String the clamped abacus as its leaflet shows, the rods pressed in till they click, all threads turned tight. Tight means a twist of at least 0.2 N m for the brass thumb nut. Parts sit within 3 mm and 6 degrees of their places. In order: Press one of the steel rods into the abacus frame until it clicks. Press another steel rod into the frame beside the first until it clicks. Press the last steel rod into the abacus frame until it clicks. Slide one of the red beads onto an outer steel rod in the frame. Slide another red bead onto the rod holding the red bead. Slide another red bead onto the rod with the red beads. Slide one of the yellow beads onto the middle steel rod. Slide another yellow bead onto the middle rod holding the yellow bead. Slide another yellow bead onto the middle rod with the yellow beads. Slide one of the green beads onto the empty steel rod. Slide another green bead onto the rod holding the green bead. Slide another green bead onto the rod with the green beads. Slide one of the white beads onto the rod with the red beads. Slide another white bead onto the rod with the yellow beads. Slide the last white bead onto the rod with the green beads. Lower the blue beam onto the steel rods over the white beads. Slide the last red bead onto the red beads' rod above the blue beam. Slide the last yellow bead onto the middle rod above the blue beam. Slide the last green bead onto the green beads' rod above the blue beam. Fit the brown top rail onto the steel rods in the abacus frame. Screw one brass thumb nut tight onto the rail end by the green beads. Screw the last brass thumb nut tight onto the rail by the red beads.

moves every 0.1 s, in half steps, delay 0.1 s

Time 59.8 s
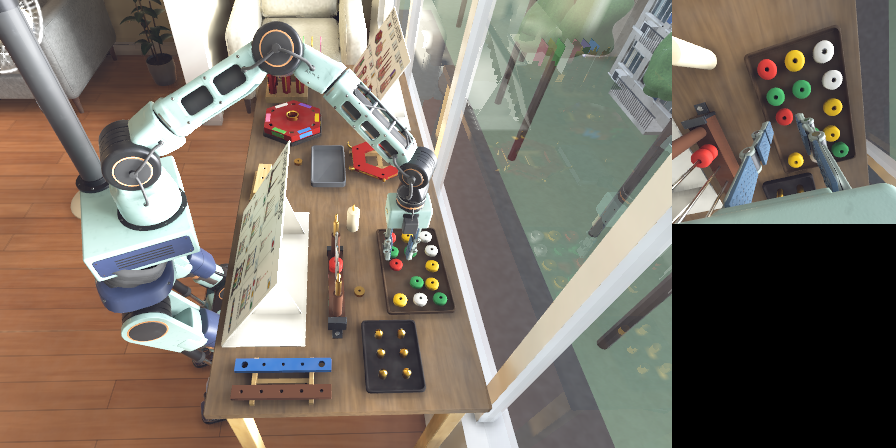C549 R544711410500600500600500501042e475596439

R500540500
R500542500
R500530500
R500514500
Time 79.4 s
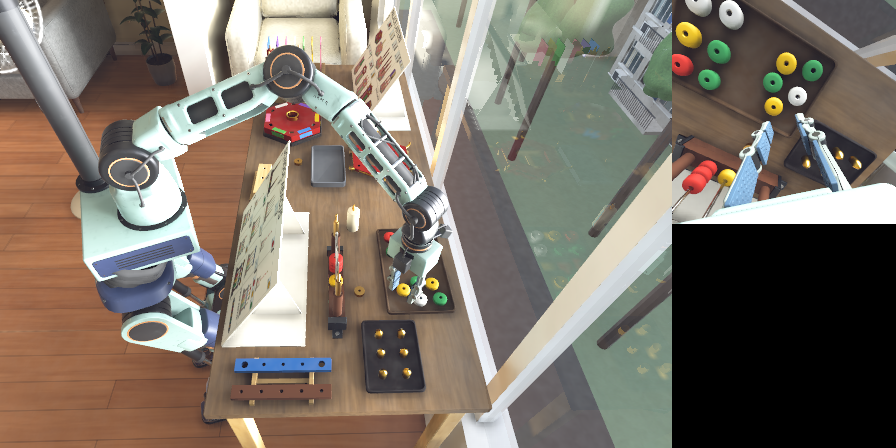C549 R544712383500600500571500430042e481602430

hold
hold
R500500500
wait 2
R500494502498510500500
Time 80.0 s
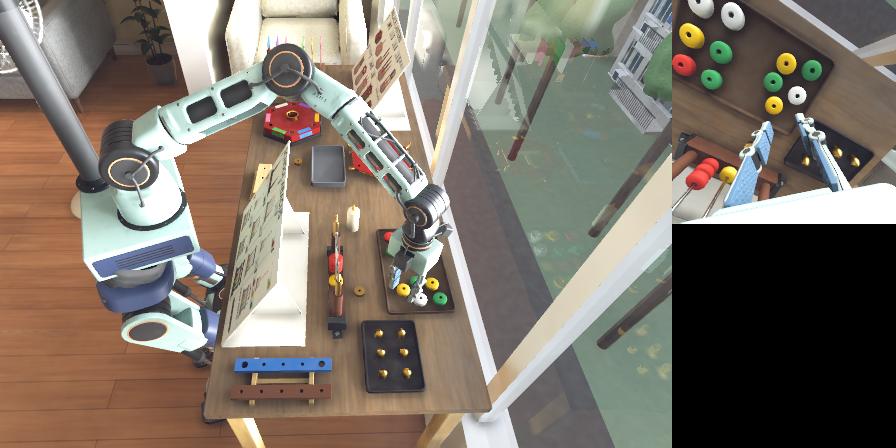C549 R544711383500600500571500430042e481602429

R503490504498522500500
R504492509500528500500
R504496511500532500500e501508516
R507500515500534500500e500512520
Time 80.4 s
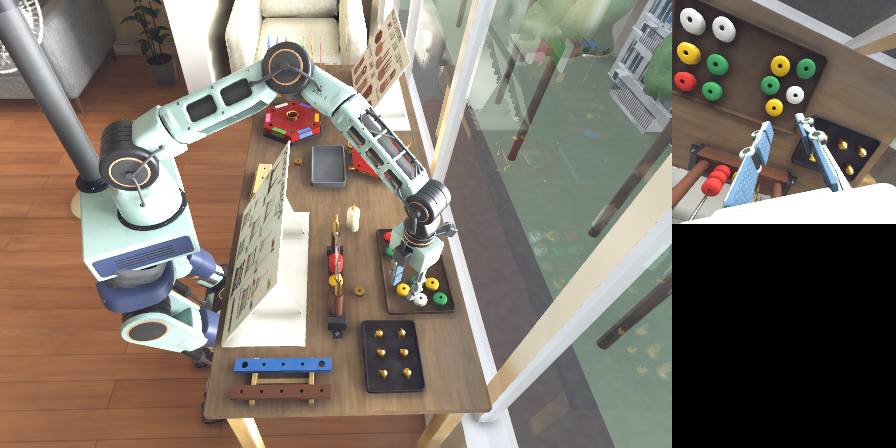C549 R544710384500600500558500419042e481602431

R507504515500534500500e501514516
R504506513500534500500
R504504513500534498500
R504506513500534500500
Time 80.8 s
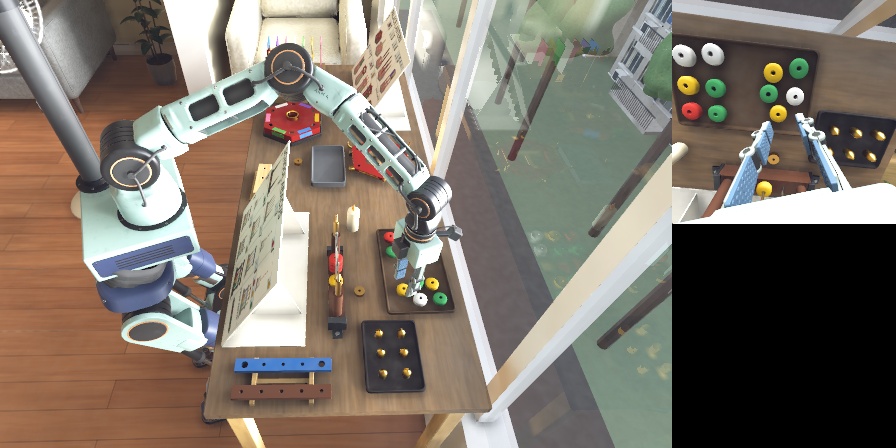C549 R546710388500600500532500405042e481605435

R504508511500532500500
R504506509500526500500
R503504508500518500500
R503502504500510500500
